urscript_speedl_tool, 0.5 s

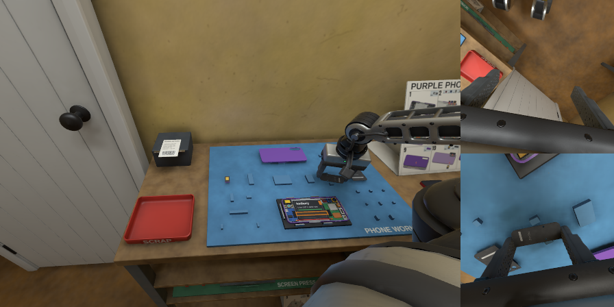R 326 452 439, 5 98 21, -97 1 22, 69. L -272 172 42, 0 100 0, -82 0 -57, 110. Base. Head -35 39. Camera 477, 0 64 77, 100 0 0

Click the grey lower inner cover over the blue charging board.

speedl(in_tool([0.052, 0.052, -0.072, 0.08, 0.09, 0.47]), a=5) # right
rq_move(105) # right
speedl(in_tool([0.000, 0.000, 0.000, 0.00, 0.00, 0.00]), a=5) # left
rq_move(0) # left
set_base([0.000, 0.000, 0.000])
set_head([0.00, 0.00])
